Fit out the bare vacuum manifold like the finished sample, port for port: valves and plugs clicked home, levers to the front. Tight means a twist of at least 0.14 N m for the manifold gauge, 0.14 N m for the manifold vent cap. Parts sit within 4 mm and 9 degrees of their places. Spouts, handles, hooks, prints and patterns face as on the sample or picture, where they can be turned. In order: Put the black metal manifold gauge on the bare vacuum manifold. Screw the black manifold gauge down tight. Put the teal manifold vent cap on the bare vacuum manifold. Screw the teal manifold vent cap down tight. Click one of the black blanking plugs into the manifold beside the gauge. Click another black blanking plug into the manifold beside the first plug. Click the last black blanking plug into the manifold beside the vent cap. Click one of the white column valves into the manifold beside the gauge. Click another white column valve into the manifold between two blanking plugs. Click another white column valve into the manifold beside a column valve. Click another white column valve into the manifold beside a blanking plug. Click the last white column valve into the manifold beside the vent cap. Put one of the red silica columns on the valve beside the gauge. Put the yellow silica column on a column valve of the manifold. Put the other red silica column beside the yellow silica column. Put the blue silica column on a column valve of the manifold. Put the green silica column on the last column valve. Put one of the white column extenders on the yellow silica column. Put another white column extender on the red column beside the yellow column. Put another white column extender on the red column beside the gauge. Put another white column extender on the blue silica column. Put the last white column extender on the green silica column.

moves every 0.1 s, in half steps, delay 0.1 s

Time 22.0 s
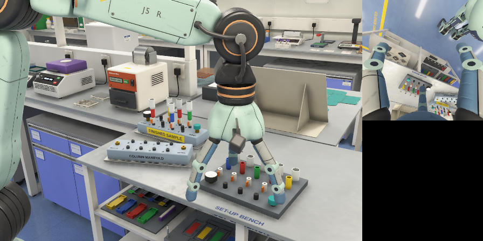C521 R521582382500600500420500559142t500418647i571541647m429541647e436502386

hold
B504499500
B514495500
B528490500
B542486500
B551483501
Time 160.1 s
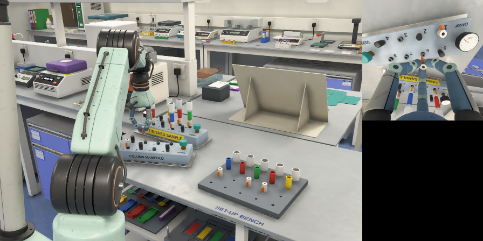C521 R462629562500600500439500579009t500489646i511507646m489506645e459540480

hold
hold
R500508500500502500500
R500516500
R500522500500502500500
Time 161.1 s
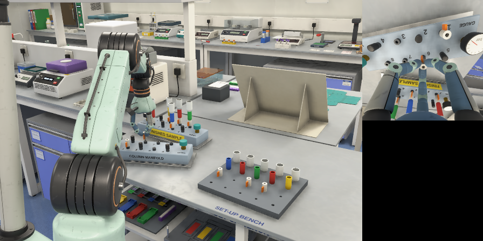C521 R462636562500600500440500580009t500489646i512507646m489506645e460543481

R500508500
R500510500
hold
Rm511495495
R500508500500500500500
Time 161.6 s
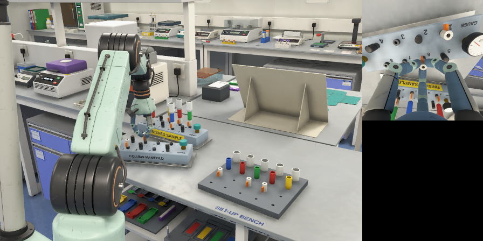C521 R462636562500600500440500580008t500489646i512506646m489506645e460543481

hold
hold
R500514500
R500520500i486493492m513494493
R500526500
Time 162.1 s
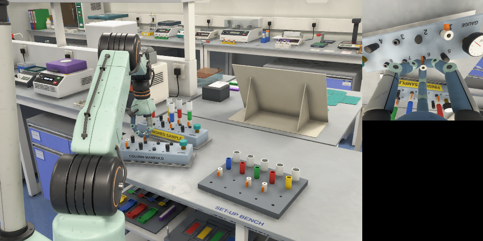C521 R462637562500600500440500580008t500489645i511506645m489506645e460543482

R501530501
R501530501
R500532500t500510495i486492493m512493493
R500530500
hold
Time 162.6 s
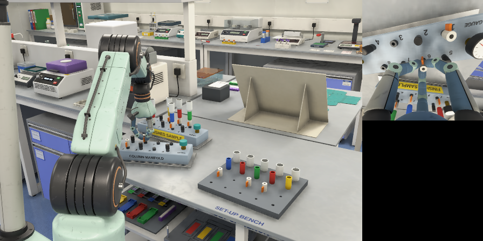C521 R462640563500600501440499580008t500489645i512506645m489505644e460544482

R500516500
R500506500
R500500500
R500494500
R500492500
hold
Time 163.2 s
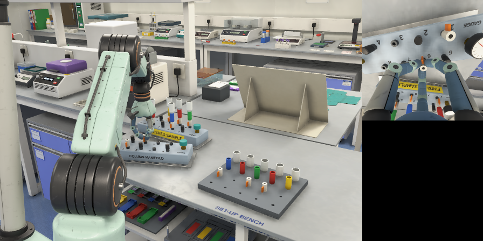C521 R462639563500600500440500580008t500489646i512507646m489505645e460544482

hold
Rt500508496i489494494m510495495
Rt500503499i496498498m503498498
Rt500499500i501501500m499501500
Rt500497500i503502500m497502500
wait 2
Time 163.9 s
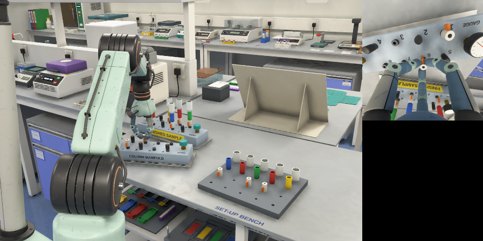C521 R462638563500600500440500580015t500486646i514508646m486507645e460543482

R500502500t500497500
Rt500497500m500501501
R500500500i501500500m499501501
R500488500m499501501
R500474500t500499500
R503466497m499501500
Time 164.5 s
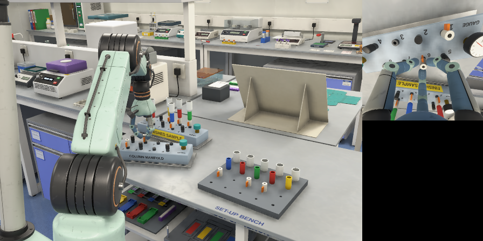C521 R462636563500600500440500580019t500483646i515509646m485508646e460542481

R507464493
R525470480500504500500
R543480464500506500500
R565490450500510500500
R579496438500512500500
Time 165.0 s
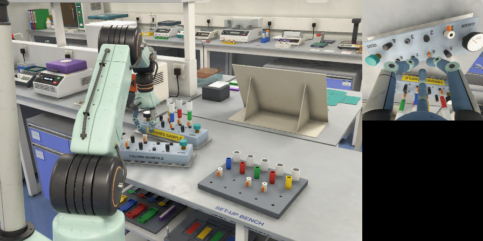C521 R469629557500600500443500582020t500482646i516509646m484509646e464534475

R585502433500512500500
R585504433499512499500
R585506436497512500500
R585508436499512501500
R586510434500514500500
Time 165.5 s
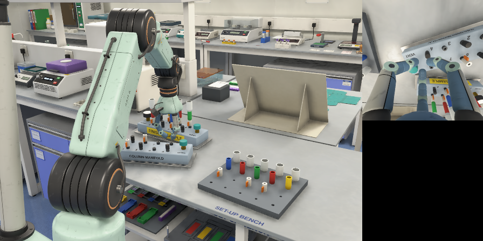C521 R492630539500600500453500588020t500482646i516509646m484509646e474525464

R585508433499514499500
R583508434499512499500
R585508436499512499500
R586510432499512499500
R585510433499512499500
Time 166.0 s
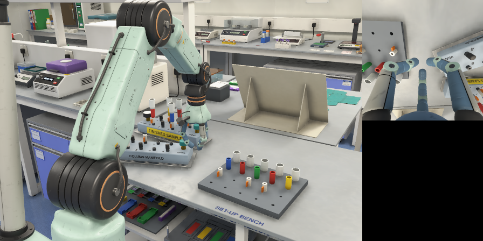C521 R515632521500600500464500593020t500482646i516509646m484509646e482522455

R586510432499512499500
R586510434500512500500
R585512436500514500500
R583516434499514499500
R571520445499510499500
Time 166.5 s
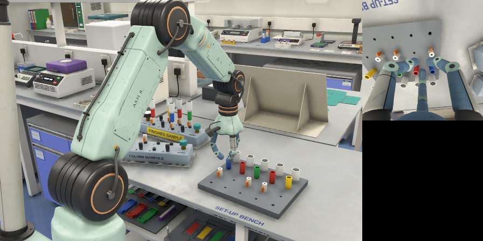C521 R538635502499600500475499597020t500482646i516509646m484509646e492522449

R559522455499508499500
R537522472
R519518486
R507512493
hold
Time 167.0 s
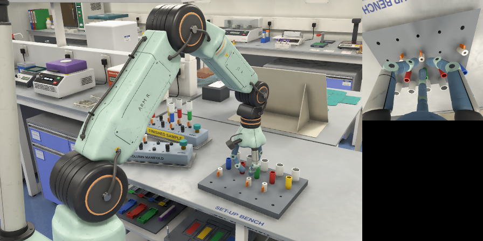C521 R550640493500600500480500598020t500482646i516509646m484509646e498525448

hold
hold
R500502500
hold
hold
hold
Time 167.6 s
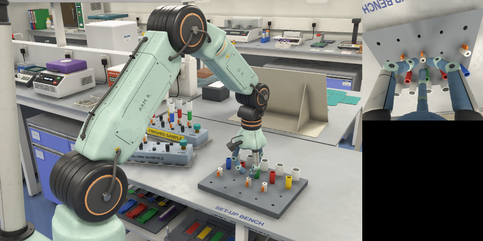C521 R550641493500600500480500598020t500482646i516509646m484509646e498525448

R500510500500502500500
R500520500
R500526500
R500526500
R500522500
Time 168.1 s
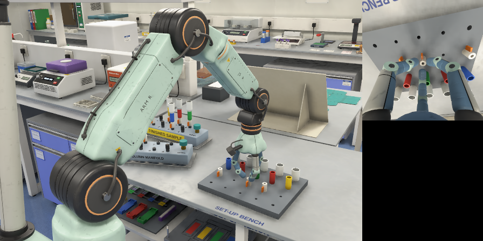C521 R550647493500600500481500598020t500482646i516509646m484509646e500527450

R500514500
R500506500
hold
R500500500
hold
Rt500504500i496498500m504498500
hold
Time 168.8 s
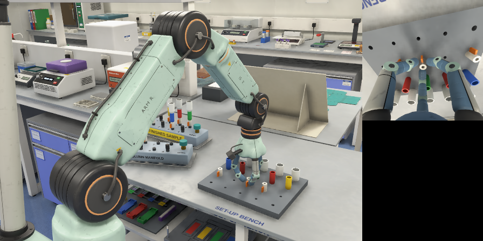C521 R550648493500600500481500598019t500483646i515508646m484509646e500528450

Rt500504500
Rt500504500i496498500m504498500
Rt500504500i496498500m504498500
Rt500501500i498499499m502499499
Rt500504497i493496495m507496495
Rt500509495i488493492m512493492
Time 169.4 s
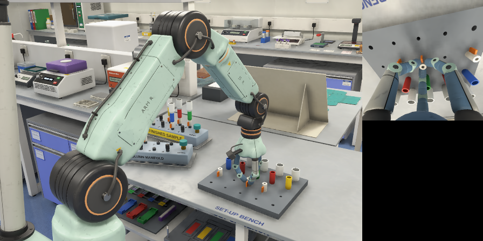C521 R550648493500600500481500598011t500487647i512507647m488507647e500528450

Rt500510494i487493492m513493492
R500490500t500509495
R497478503
R490466509
R479458519500498500500
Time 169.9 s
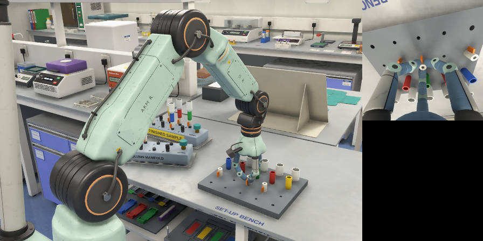C521 R549645493500600500481500598009t500488645i511506646m489506646e498526449

R460456536500492500500
R442462552500488500500
R428468564500488500500
R424476565501488501500
R424482565501486501500
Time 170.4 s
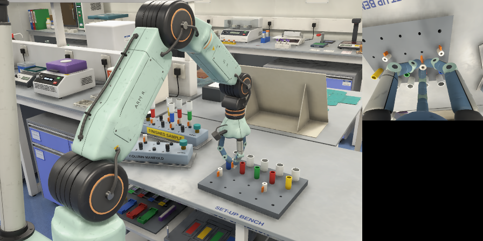C521 R535634506501600500472500596009t500488645i511506646m489506646e489522451

R425484566500486500500
R424486568500486500500
R424488568500486503500
R422488566500486503500
R422488566501488501500
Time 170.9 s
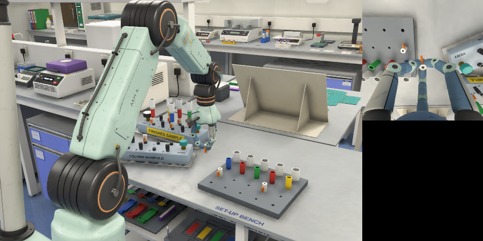C521 R514630525500600499460501592009t500488645i511506646m489506646e480523459

R422486566501488501500
R425486566500486500500
R422488569500486500500
R422490569501486501500
R424492568501486501500
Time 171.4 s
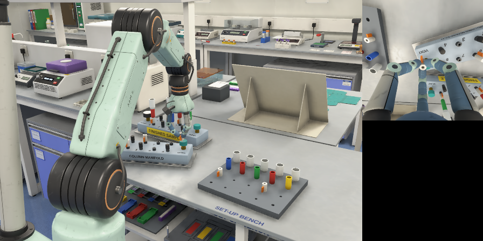C521 R493627543500600499449501586009t500488645i511506646m489506646e472529468

R425496566501486501500
R431502558501488501500
R445506546500490500500
R466510531
R483514517503498500500
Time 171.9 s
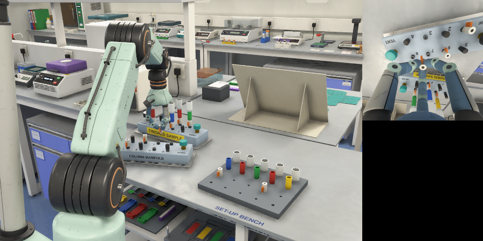C521 R476627559500600499440501580009t500488645i511506646m489506646e465538477

R494512505
hold
hold
hold
hold
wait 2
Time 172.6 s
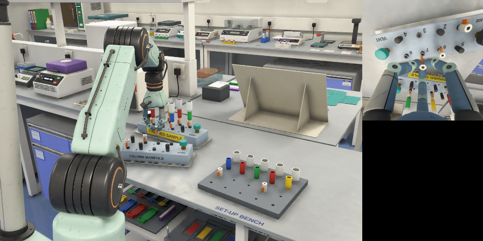C521 R474629560500600500439500580009t500488645i511506646m489506646e465538478

R500510500500504500500
R499520499500506500500
R499524499t500508496m512495494
R500522500
R500520500
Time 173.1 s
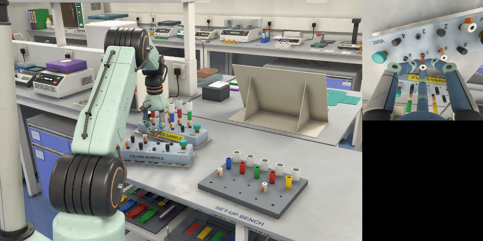C521 R474633560500600500442500581009t500488645i511506646m489507646e465540479

R500518500
R500514500
R500510500
R500508500
R500510500
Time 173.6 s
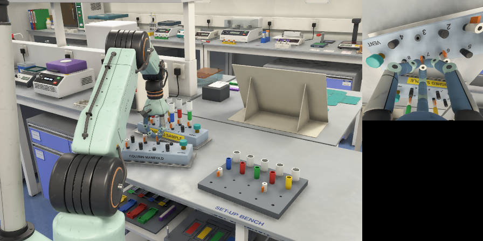C521 R474637560500600501442500581009t500488645i511506646m489507646e465541479

hold
hold
hold
R500514500t500509496i486493492m513493493
R500520500
R501524499
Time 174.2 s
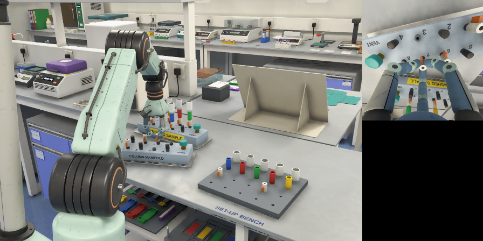C521 R474638560500600501442499581008t500488645i511506645m489506646e465541480

R501528499
R500528500
R500528500m513493492
R500530500
R500528500
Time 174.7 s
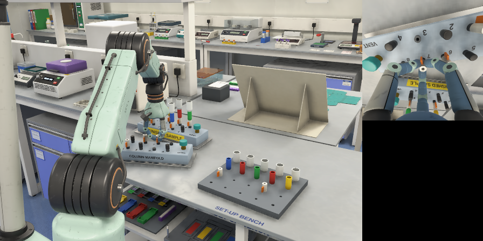C521 R474639560500600502442499581008t500488645i511506645m489506644e466542480

R500518500
R500508500
R500500500
R500496500
R500496500
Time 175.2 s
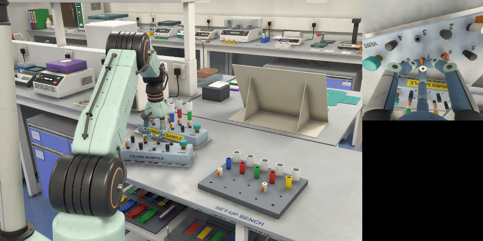C521 R474639560500600500442500581009t500488646i511506645m489506645e466542480

R500496500
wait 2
Rt500505498i493496497m507496497
Rt500501500i499500500m501500500
Rt500498500i502501500m498501500
Rt500497499i502501499m498501499
Rt500498499
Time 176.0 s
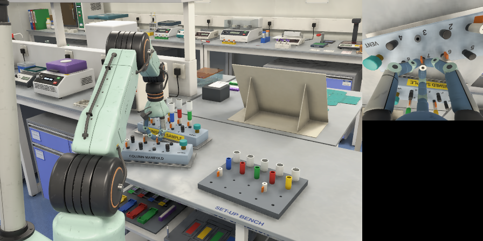C521 R474638560500600500442500581013t500486646i513507646m487507646e466542480

hold
R500494500m501500500
R500482500t500498501i501501501m499501501
R501470499i502502501
R504462496t500498501m498501501
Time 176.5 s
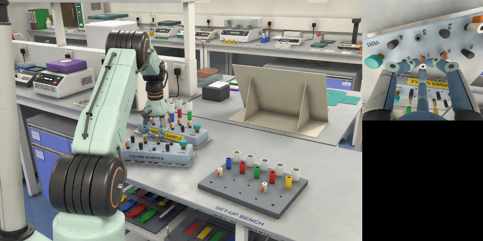C521 R474636560500600500442500581016t500484646i514508645m486508645e465540479

R516464485500502500500m498501501
R534474469499504501500t500499500
R554486452499508501500m499501501
R572494439500510500500
R581500431500512500500
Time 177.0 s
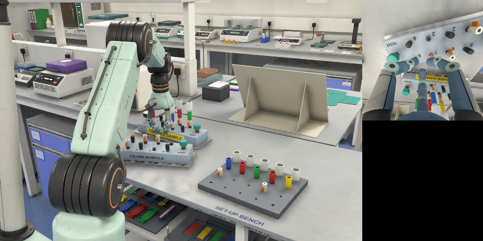C521 R483629552500600500445500584020t500482646i515509646m484509646e470532471

R584504429499512499500
R584508429499512499500
R582508427499512499500
R584508429499512499500
R584508429500512500500
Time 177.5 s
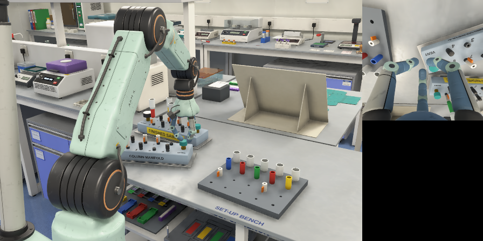C521 R506630532500600500455500589020t500482646i516509646m484509647e479524460

R585510427500512500500
R584508429499512499500
R582508427497512500500
R582508430499512499500
R584510429499512499500
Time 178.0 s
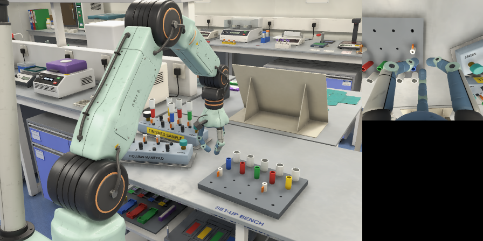C521 R529632512500600500465500594020t500482646i516509646m484509647e488522452

R582510430500512500500
R584512429500512500500
R584514429499512499500
R576518435499512499500
R564522443499510499500
